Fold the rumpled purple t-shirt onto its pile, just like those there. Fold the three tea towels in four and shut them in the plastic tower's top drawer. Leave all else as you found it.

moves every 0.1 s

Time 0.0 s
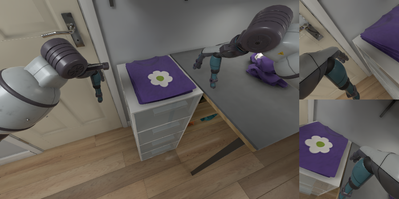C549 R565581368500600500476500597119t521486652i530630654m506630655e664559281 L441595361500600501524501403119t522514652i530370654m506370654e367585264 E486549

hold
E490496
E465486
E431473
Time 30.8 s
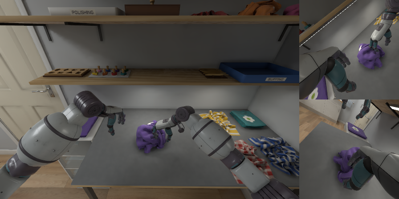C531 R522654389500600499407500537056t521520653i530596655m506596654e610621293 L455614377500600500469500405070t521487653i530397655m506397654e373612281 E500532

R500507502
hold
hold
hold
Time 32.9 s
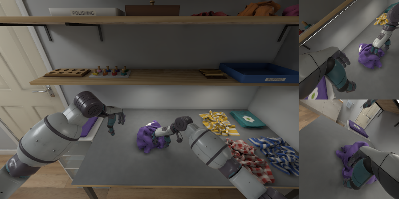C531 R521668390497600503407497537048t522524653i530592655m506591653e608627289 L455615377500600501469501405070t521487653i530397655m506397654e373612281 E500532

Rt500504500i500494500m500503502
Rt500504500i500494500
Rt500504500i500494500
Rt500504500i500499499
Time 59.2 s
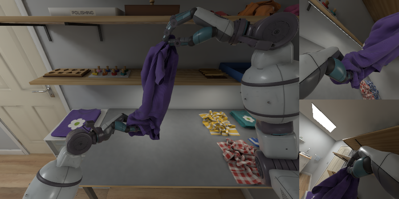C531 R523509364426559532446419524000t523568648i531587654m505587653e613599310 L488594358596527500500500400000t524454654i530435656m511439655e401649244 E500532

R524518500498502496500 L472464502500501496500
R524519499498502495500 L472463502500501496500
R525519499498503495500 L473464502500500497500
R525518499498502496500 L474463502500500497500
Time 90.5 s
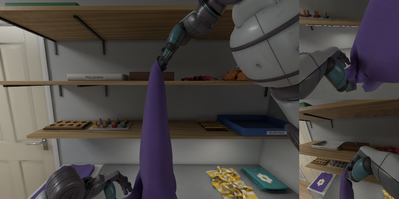C509 R511478359443581516501481598000t522548654i531564655m507562654e613530322 L476612356557582500499500400078t522491653i530393655m505394655e384640262 E500509

Li500499499
hold
hold
Lm500501500
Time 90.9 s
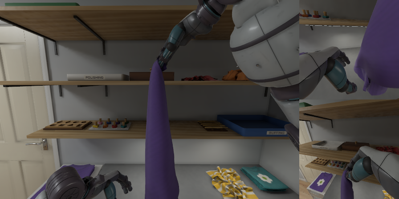C509 R511478359443581516501481598000t522548654i531564655m507562654e613530322 L476612356557582500499500400081t522492653i530392654m506391654e384640262 E500509

hold
hold
hold
hold
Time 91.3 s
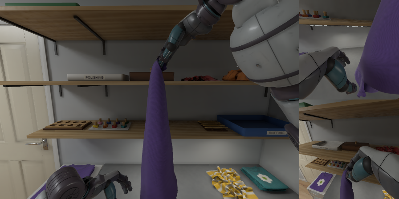C509 R511478359443581516501481598000t522548654i531564655m507562654e613530322 L476612356557582500499500400080t522492653i530392654m506392654e384640262 E500509

hold
hold
hold
L481495497500500495500
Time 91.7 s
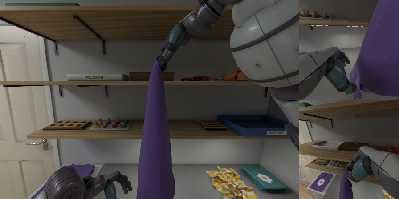C509 R511478359443581516501481598000t522548654i531564655m507562654e613530322 L476612356557582500499500400080t522492653i530392654m506392654e384640262 E500509

L461489494500500489500e482501467
L451486492500500486500
L452487492500500486500
L456487492499500486500
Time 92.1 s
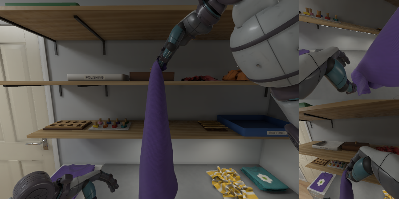C508 R511477359443581516501481598000t521548654i531564655m507562654e613530322 L459606353570571500499501400080t522492653i530392654m506392654e376640247 E500509

L463487492499500486500
R502500501 L472486491499500486500e502508475
L480485490500500487500
L487485489500500487500
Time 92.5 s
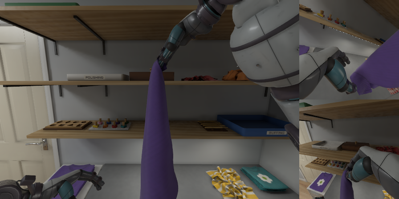C509 R511478359443581516501481598000t521548654i531564655m507562654e613530322 L447600349583556500500500400080t522492653i530392654m506392654e376642236 E500509

L491485489499500486500
L492485489499500486500
L493485489500500486500
L494486488500500486500
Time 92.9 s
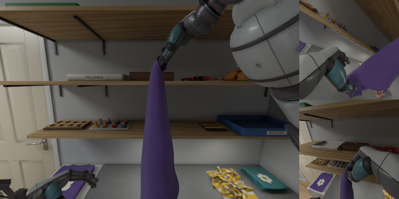C509 R511478359443581516501481598000t521548654i531564655m507562654e613530322 L444592344592538500500500400080t522492653i530392654m506392654e381647230 E500509

L494486489500500487500
L496491493500501492500
hold
hold
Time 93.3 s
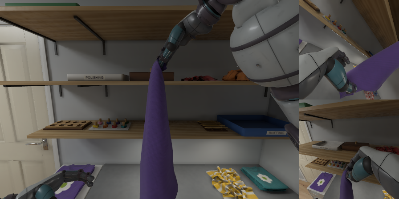C508 R511477359443581516501481598000t521548654i531564655m507562654e613530322 L442588341596526500499501400080t522492653i530392654m506392654e385650227 E500509

hold
hold
hold
E500505
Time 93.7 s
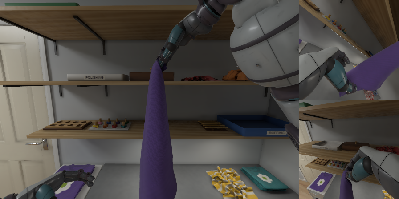C509 R511478359443581516501481598000t522548654i531564655m507562654e613530322 L442588341596526499499501400080t522492653i530392654m506392654e384650227 E500509

E500524
E500550
E500567
E500562
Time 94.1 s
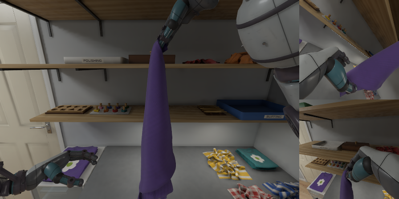C518 R511474360443581516501481598000t521548654i531564655m507562654e613527323 L442585342596526499499501400080t522492653i530392654m506392654e384647228 E500518

hold
hold
hold
hold
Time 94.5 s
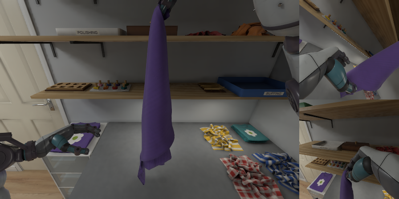C525 R511472361443581516501481598000t522548654i531564655m507562654e613524324 L442582343596526499499501400080t522492653i530392654m506392654e384644229 E500526

hold
hold
hold
hold
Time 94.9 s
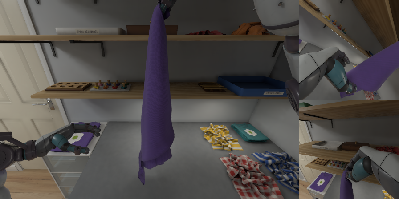C526 R511472361443581516501481598000t522548654i531564655m507562654e613524324 L442582343596527499499501400080t522492653i530392654m506392654e384644229 E500526

hold
hold
hold
hold
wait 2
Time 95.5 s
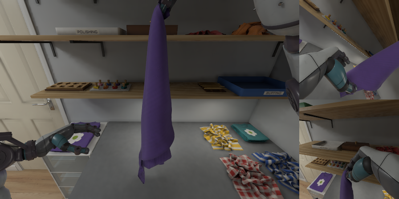C526 R511472361443581516501481598000t522548654i531564655m507562654e613524324 L442582343596527499499501400080t522492653i530392654m506392654e384644229 E500526

hold
hold
hold
hold
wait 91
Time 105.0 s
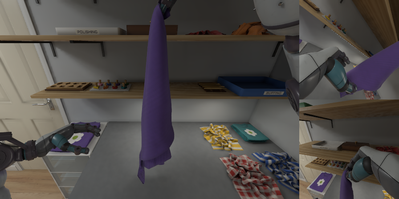C526 R511472361443581516501481598000t522548654i531564655m507562654e613524324 L442582343596526499499501400080t522492653i530392654m506392654e384644229 E500526

R500492500502498496500
R499484501504496492500e500476495
R498480500504496491500e504467490
R498481500504496491500e500471492
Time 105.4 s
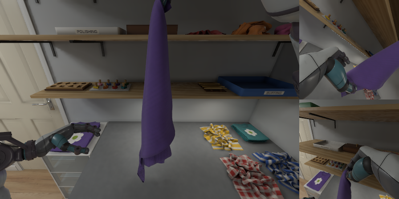C526 R511466361450585517494477597000t522548654i531564655m507562654e613516322 L442582343596526499499501400080t522492653i530392654m506392654e384644229 E500526

R499481500505496491500e494476496
R499481501505496491500
R499483503504496491500
R498482501505496491500
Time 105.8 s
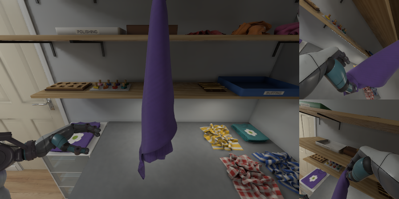C526 R511459362461590520485472595000t522548654i531564655m507562654e610507321 L442582343596526499499501400080t522492653i530392654m506392654e384644229 E500526

R498488500506495490500
R499495499508494490500
R499499499509494491500
R500499499509494491500
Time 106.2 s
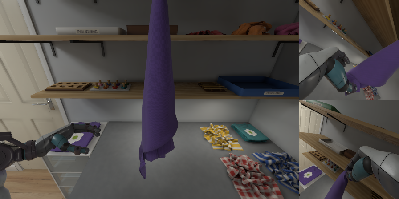C525 R511456362472592528473465590000t521548653i531564655m507562654e609503320 L442582343596526499499501400080t522492653i530392654m506392654e384644229 E500526

R500499499509493491500
R498499499508493491500
R498500499508493491500
R498499498508493490500
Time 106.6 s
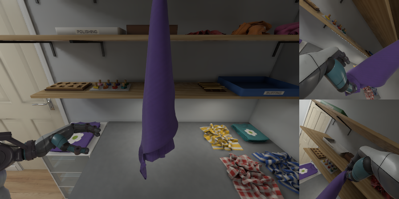C526 R511456362482591537459459581000t521548653i531564655m507562654e609502320 L442582343596526499499501400080t522492653i530392654m506392654e384644229 E500526

R499500499508493490500
R499499499509494491500
R500500499509494491500
R500499498508493491500
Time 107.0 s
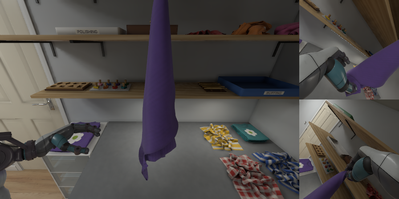C526 R511455362491588548446456571000t521548653i531564655m507562654e610502319 L442582343596526499499501400080t522492653i530392654m506392654e384644229 E500526

R499499499508493491500
R499500499508493490500
R499501499508493490500
R499500499508493491500e506499496
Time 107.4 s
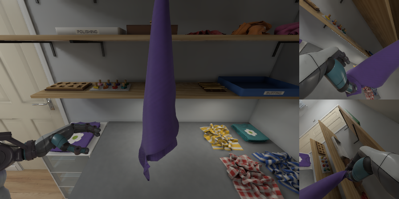C526 R511455362498582557432457559000t521548653i531564655m507562654e611502318 L442582343596526499499501400080t522492653i530392654m506392654e384644229 E500526

R499500499508493491500
R500499498509493491500
R500501499509494491500
R499500499508494490500e498506504
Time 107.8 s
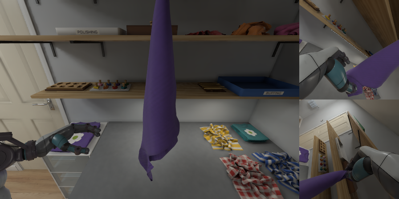C525 R511455362503573568421459547000t521548653i531564655m507562654e613502318 L442582343596526499499501400080t522492653i530392654m506392654e384644229 E500526

R499500499508493490500
R499501500508493490500
R500500499508494491500
R500500498508493491500
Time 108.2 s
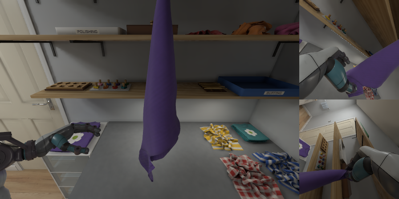C526 R511455362506564577412467534000t521548653i531564655m507562654e614504318 L442582343596526499499501400080t522492653i530392654m506392654e384644229 E500526

R500501498508493490500
R500501499509493490500
R500501500509493490500
R500501500508493491500
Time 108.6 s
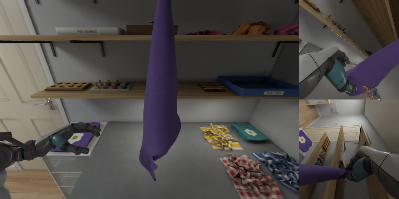C526 R511455362506552585405476521000t521548653i531564655m507562654e616506317 L442582343596527499499501400080t522492653i530392654m506392654e384644229 E500526

R501500500508494491500
R501500499508494491500
R500501499508493490500
R500501499508493490500
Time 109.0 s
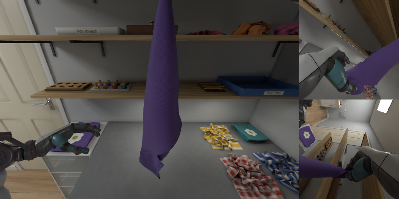C526 R511455362504541591401488509000t521549653i531564655m507562654e618508317 L442582343596527499499501400080t522492653i530392654m506392654e384644229 E500526

R500501500508493490500
R501500500508494491500
R501500500505496495500
hold
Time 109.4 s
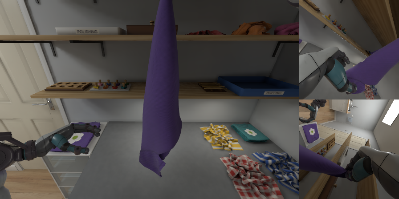C526 R511454362500531595400499501000t521549653i531564655m507562654e620509316 L442582343596527499499501400080t522492653i530392654m506392654e384644229 E500526

hold
hold
hold
hold
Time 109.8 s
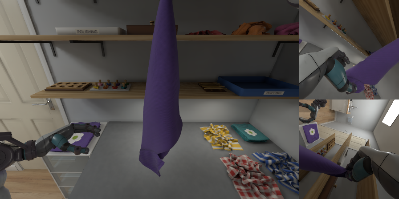C526 R511454362500531595400499500000t521549653i531564655m507562654e620510316 L442582343596526499499501400080t522492653i530392654m506392654e384644229 E500526

hold
hold
hold
hold
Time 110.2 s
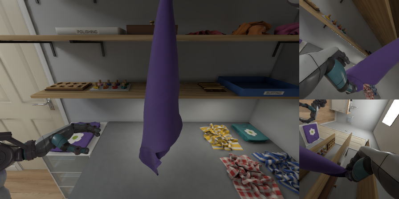C526 R511454362500531595400499500000t521549653i531564655m507562654e620510316 L442582343596527499499501400080t522492653i530392654m506392654e384644229 E500526

hold
hold
hold
hold
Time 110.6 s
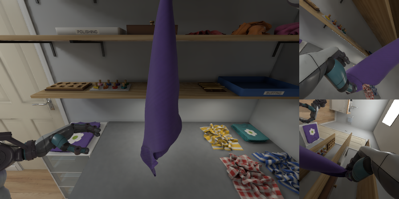C526 R511454362500531595400499500000t521549653i531564655m507562654e620510316 L442582343596527499499501400080t522492653i530392654m506392654e384644229 E500526

hold
hold
hold
hold
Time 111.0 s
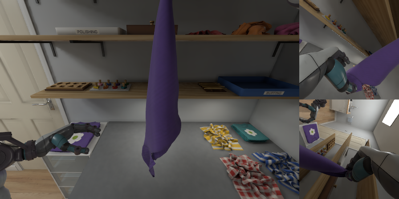C526 R511454362500531595400499500000t521549653i531564655m507562654e620510316 L442582343596527499499501400080t522492653i530392654m506392654e384644229 E500526

hold
hold
hold
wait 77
R499500500500506500500
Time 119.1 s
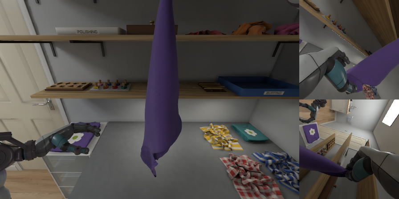C526 R511454362500531595400499500000t521549653i531564655m507562654e620510316 L442582343596527499499501400080t522492653i530392654m506392654e384644229 E500526

R499500501500512500500
R498500501500514500500
R498500501500515500500
R498500502500515501500
